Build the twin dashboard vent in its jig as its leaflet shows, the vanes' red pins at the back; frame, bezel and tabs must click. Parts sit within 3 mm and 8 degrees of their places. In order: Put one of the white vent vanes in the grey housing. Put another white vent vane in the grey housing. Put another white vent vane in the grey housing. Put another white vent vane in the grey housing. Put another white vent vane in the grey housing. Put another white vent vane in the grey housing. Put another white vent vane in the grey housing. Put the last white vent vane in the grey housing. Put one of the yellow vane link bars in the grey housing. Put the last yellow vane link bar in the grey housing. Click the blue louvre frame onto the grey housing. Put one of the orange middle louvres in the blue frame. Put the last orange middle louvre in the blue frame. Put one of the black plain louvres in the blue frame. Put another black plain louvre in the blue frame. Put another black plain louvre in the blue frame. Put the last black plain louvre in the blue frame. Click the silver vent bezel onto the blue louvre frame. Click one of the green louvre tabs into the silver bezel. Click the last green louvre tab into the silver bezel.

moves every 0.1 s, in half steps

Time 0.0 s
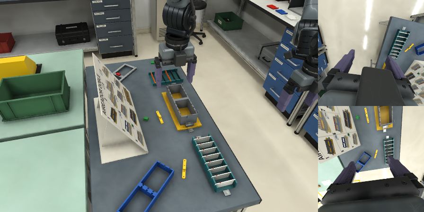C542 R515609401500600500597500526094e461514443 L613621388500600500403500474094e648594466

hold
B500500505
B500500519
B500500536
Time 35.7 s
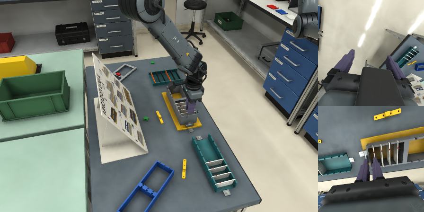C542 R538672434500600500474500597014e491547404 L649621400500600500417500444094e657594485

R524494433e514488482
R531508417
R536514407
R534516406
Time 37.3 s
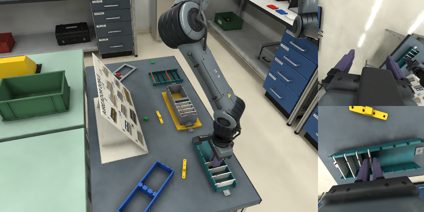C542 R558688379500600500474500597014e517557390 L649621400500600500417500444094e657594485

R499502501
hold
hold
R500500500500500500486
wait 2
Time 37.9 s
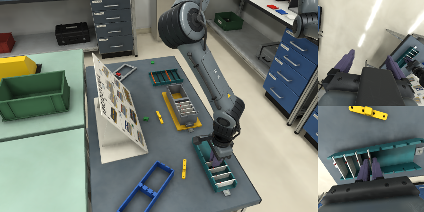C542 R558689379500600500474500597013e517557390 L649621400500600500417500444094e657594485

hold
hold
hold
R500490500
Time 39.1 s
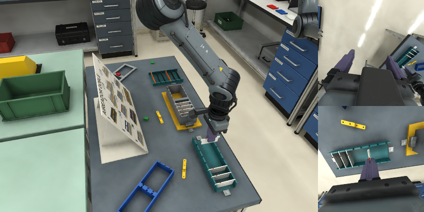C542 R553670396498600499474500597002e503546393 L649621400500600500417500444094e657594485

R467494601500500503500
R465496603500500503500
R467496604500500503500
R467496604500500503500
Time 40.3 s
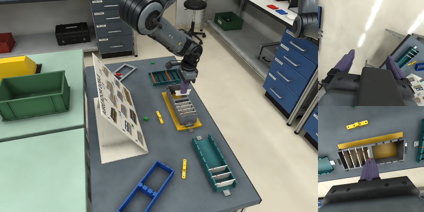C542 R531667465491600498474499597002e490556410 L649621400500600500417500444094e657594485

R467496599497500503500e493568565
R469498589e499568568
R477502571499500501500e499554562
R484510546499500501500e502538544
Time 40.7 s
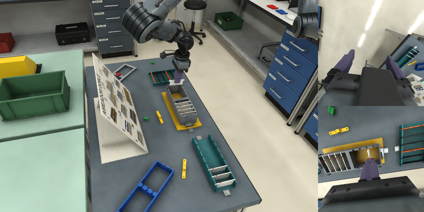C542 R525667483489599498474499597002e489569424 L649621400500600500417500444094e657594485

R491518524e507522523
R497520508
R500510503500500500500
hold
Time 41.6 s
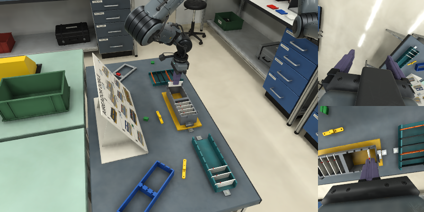C542 R524673485489599497474500597002e490573427 L649621400500600500417500444094e657594485

R500524500
R506516500
R510510502
R507508502
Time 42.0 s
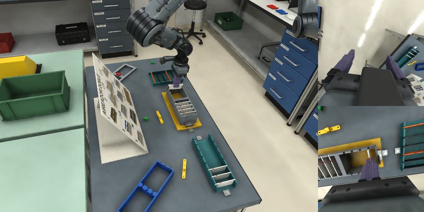C542 R525676485489599497474500597002e491574427 L649621400500600500417500444094e657594485

R503508500500500497500
R500514500502500490500
R499520499502500485500
R499518499504500486500
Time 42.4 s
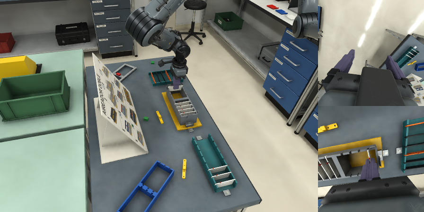C542 R524680485495600498474501597002e491573427 L649621400500600500417500444094e657594485

R497514500503500492500
R497506500502500496500
hold
hold
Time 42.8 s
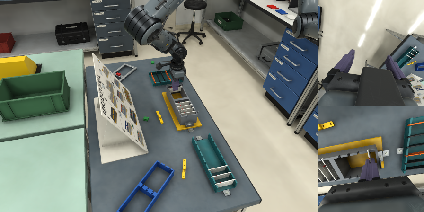C542 R524681485500600500474500597002e490572427 L649621400500600500417500444094e657594485

hold
R500500500500500500512
hold
hold
hold
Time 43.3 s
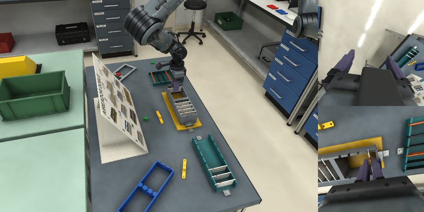C542 R524681485500600500474500597014e490572427 L649621400500600500417500444094e657594485

R500500500
hold
R500492500
R500478500
R502462493
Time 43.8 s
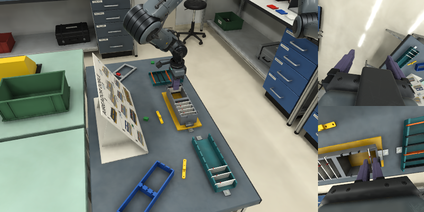C542 R524678485500600500474500597014e489571426 L649621400500600500417500444094e657594485

R505450485
R511456464
R519476440
R528492417
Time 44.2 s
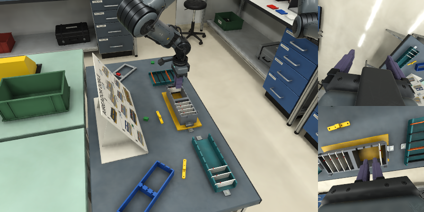C542 R527670475500600500474500596014e486563421 L649621400500600500417500444094e657594485

R533502404
R533506399
R533506396
R532506397e509466465
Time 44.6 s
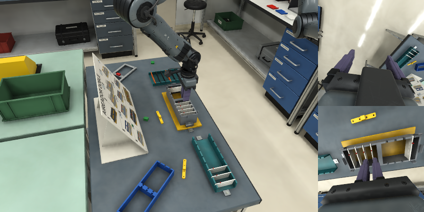C542 R535671452500600499474501597014e486552413 L649621400500600500417500444094e657594485

R532506397e515476468
R532506397
R530506398
R532506400
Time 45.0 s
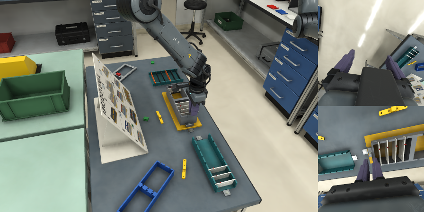C542 R542673429500600499474501597014e489549407 L649621400500600500417500444094e657594485

R533506399
R533506399
R533506396
R533506399
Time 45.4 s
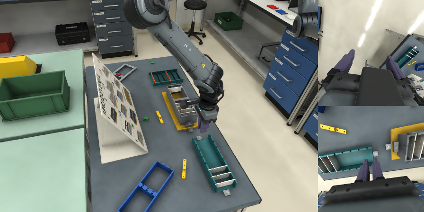C542 R549674406500600500474500597014e494550403 L649621400500600500417500444094e657594485

R532506397
R533506396e541514471
R533506396
R532508403
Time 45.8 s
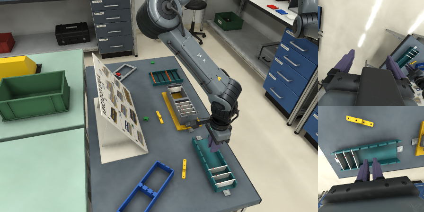C542 R556675383500600500474500597014e502553397 L649621400500600500417500444094e657594485

R526516418
R521532439
R512550463
R504554483
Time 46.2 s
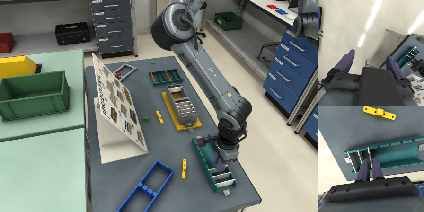C542 R560684372500600500474500597014e512560394 L649621400500600500417500444094e657594485

R502542496
R500526500
hold
hold
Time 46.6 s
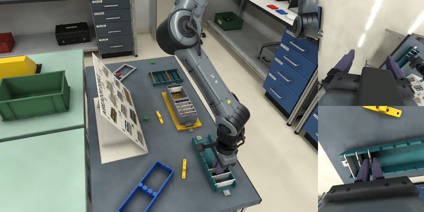C542 R560688372500600500474500597014e515564395 L649621400500600500417500444094e657594485

hold
R500500500500500500486
hold
hold
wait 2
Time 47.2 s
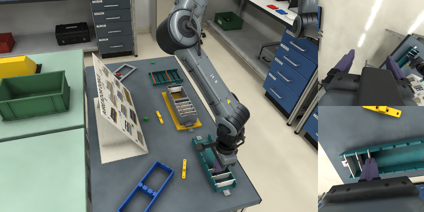C542 R560689372500600500474500597002e515564395 L649621400500600500417500444094e657594485

hold
R500498497
R501486499
R500470500
R499448501
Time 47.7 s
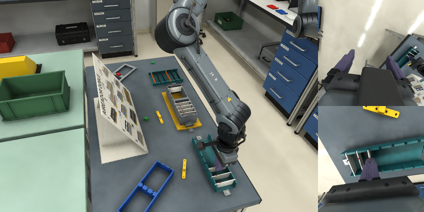C542 R560686372500600500474500597002e514562395 L649621400500600500417500444094e657594485

R497434505
R493438519
R486454539
R479474564501500501500e465472509
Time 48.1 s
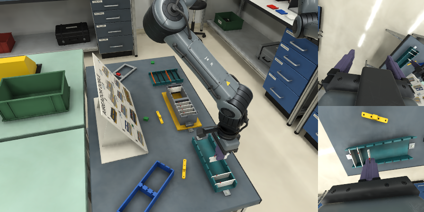C542 R559673375500600499474501597002e505554395 L649621400500600500417500444094e657594485

R472488583500500503500
R469494594500500503500
R467496599500500503500
R468496597500500503500
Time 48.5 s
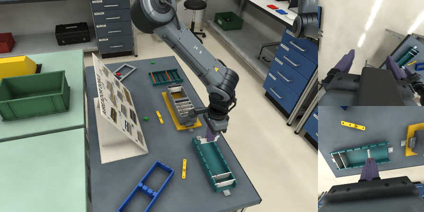C542 R552670396498600499474500597002e498550399 L649621400500600500417500444094e657594485

R468496597500500503500
R468494597500500503500
R468494597
R468496600500500503500
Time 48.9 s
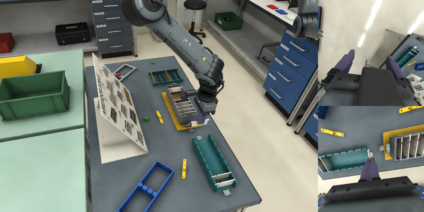C542 R546669415496600499474500597002e492548404 L649621400500600500417500444094e657594485

R467496599
R468496597500500503500
R468494597e490506516
R470494599500500503500e492510515
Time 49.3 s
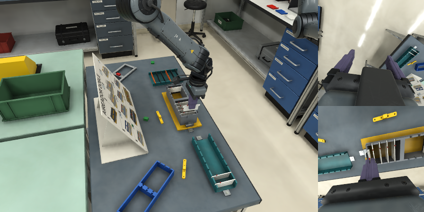C542 R538668440493600498474500597002e489549408 L649621400500600500417500444094e657594485

R468496597
R470496599499498501500
R470496596499500501500
R470494593499500501500
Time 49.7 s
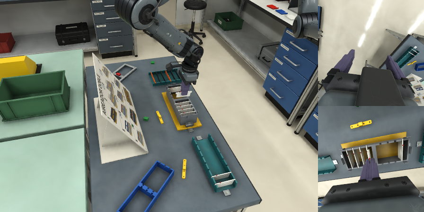C542 R531667462492600498474499596002e487555413 L649621400500600500417500444094e657594485

R470496587497500503500
R474502571
R483508550499500501500
R490516528
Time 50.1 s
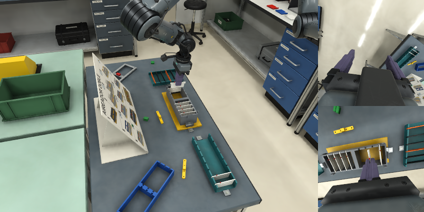C542 R526667478490599498473500596002e489566421 L649621400500600500417500444094e657594485

R496520511
R500514503e499506508
Re495500507
hold
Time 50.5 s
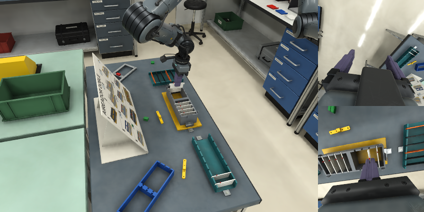C542 R525670479490599497473500596002e489568423 L649621400500600500417500444094e657594485

hold
hold
hold
R501512499499502501500
R501524499
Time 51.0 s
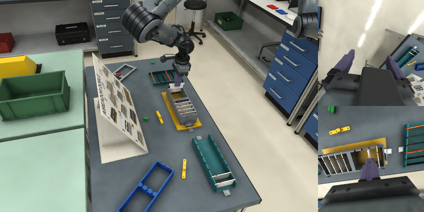C542 R525671479489599497474500597002e489569423 L649621400500600500417500444094e657594485

R501528501
R500526500
R504518502
R510510502
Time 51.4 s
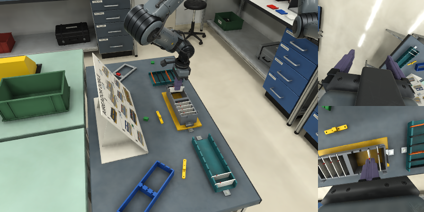C542 R526676480489599497474500597002e491571424 L649621400500600500417500444094e657594485

R507506502
R506508500502500496500
R501516499502500490500
R499520499505500485500
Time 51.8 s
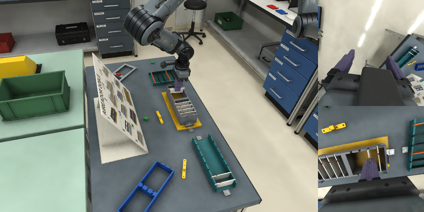C542 R526679480492600497474500597002e491571424 L649621400500600500417500444094e657594485

R499518499504500486500
R499512499503500492500
R500506500502500496500
hold
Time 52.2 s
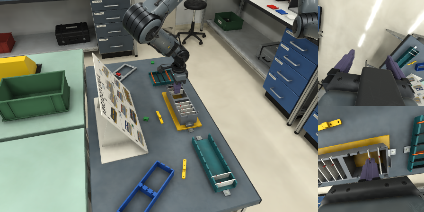C542 R526681480500600500474500597002e490569423 L649621400500600500417500444094e657594485

R500502500
hold
R500502500500500500512
hold
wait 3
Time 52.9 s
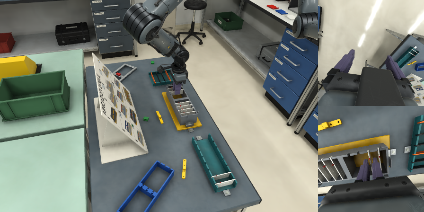C542 R526682479500600500474500597014e490569423 L649621400500600500417500444094e657594485

hold
R500498500
R500484500
R500468497
R502456487
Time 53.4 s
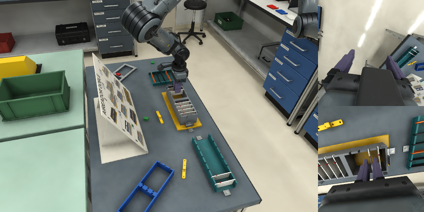C542 R526679479500600500474500597014e489568423 L649621400500600500417500444094e657594485

R506452473
R516468449
R525488425
R531500408
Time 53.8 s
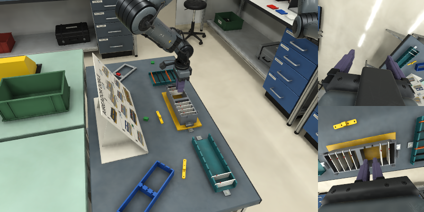C542 R529671468500600500474500597014e486558417 L649621400500600500417500444094e657594485

R533504401
R533506396
R532506394e513472467
R531506396
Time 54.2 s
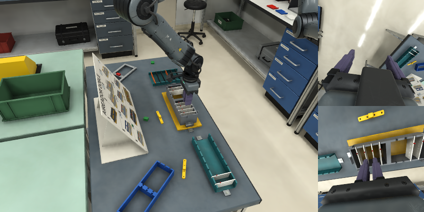C542 R537672446500600500474500597014e487550410 L649621400500600500417500444094e657594485

R532506394
R532506397
R533504399
R535504397
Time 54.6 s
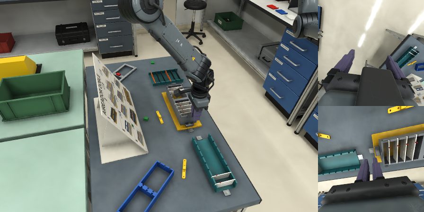C542 R544673423500600500474500597014e491549405 L649621400500600500417500444094e657594485

R533506396
R533506396
R533506396
R533506396e537512473
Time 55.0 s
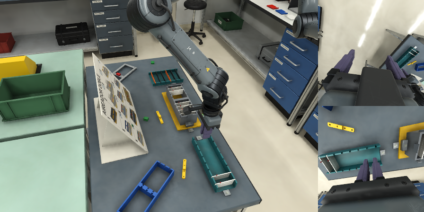C542 R550674402500600500474500597014e497552401 L649621400500600500417500444094e657594485

R533506396
R533504396
R532506400
R528512411
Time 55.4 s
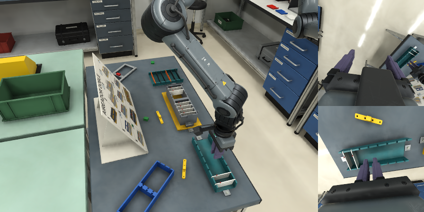C542 R557676379500600500474500597014e507555395 L649621400500600500417500444094e657594485

R525520425
R516538451
R507552475
R502550493
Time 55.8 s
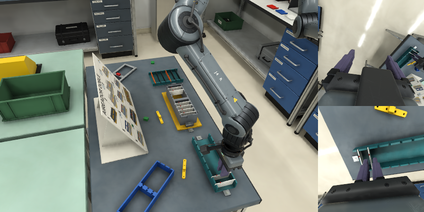C542 R562682365500600500474500597014e517562393 L649621400500600500417500444094e657594485

R500536497
R499518499
hold
hold
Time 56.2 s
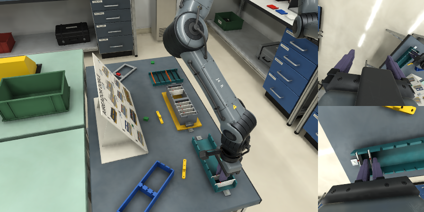C542 R562689364500600500474500597014e520565393 L649621400500600500417500444094e657594485

hold
R500500500500500500486
hold
hold
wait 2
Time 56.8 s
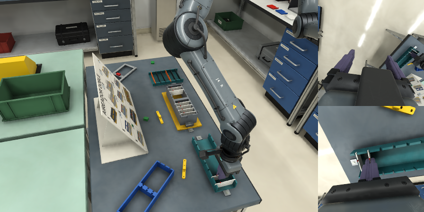C542 R562689364500600500474500597003e520565393 L649621400500600500417500444094e657594485

hold
R501492499
R501478499
R499460501
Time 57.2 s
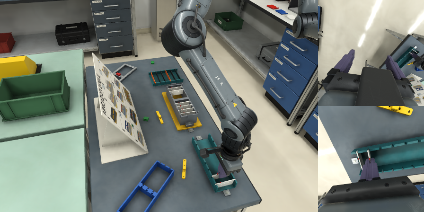C542 R562685364500600500474500597002e518564393 L649621400500600500417500444094e657594485

R498440504e469460492
R495438515
R488450532
R481470557501500501500
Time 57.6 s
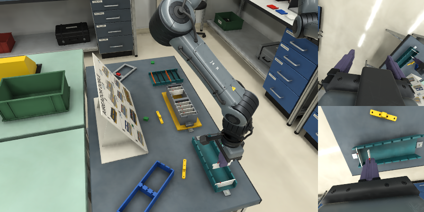C542 R560673370500600500474500597002e511556393 L649621400500600500417500444094e657594485

R474484579500500503500
R470492593500500503500
R467496599500500503500
R467494599500500503500
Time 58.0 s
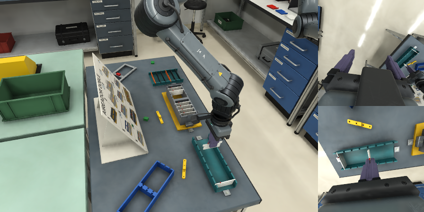C542 R555672387497600499474500597002e501552398 L649621400500600500417500444094e657594485

R470494599500500503500
R468494597
R467494599500500503500
R467494599
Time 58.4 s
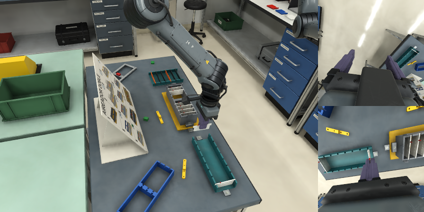C542 R547670412495600499474500597002e494549402 L649621400500600500417500444094e657594485

R470494599500500503500e482492513
R468494597
R469494594499500501500
R467494599500500503500
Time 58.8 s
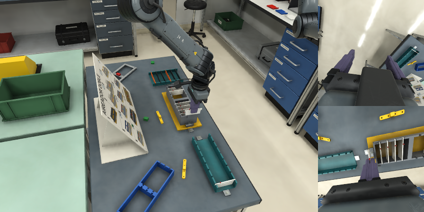C542 R540668434493600498474500597002e490548406 L649621400500600500417500444094e657594485

R468494600500500503500
R470494599
R470494599499498501500
R470494596
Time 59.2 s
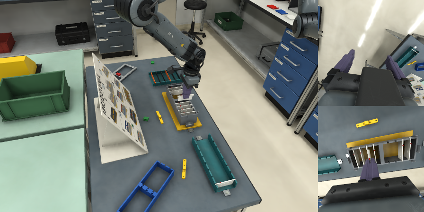C542 R533667456492600498473500596002e487551411 L649621400500600500417500444094e657594485

R470494593500500503500e504542523
R474496579
R481504560497502503500
R485512540
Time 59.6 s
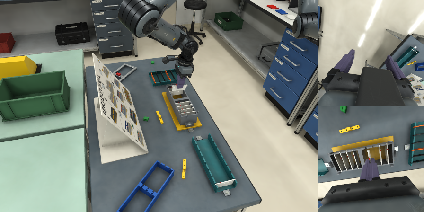C542 R527667472489599498474500597002e488561417 L649621400500600500417500444094e657594485

R494520521
R498520507
hold
hold
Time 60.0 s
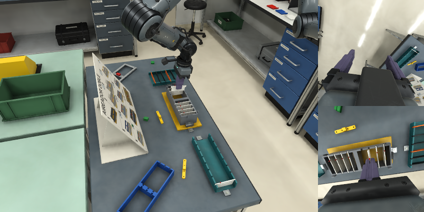C542 R527670474489599497474500597002e490565419 L649621400500600500417500444094e657594485

hold
hold
hold
R500512500
R499524499500498500500
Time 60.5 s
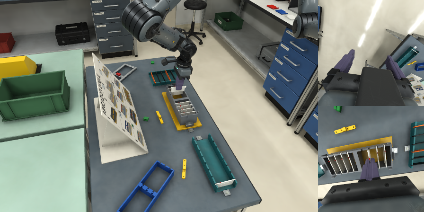C542 R527672474489599497474500597002e490565419 L649621400500600500417500444094e657594485

R500528500
R501524499
R507518502
R510512502
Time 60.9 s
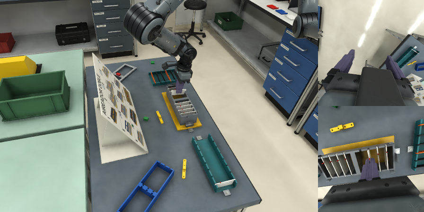C542 R527676474489599497473500596002e491568419 L649621400500600500417500444094e657594485

R506508500
R503508500500500497500
R500514500502500490500
R499520501505500485500
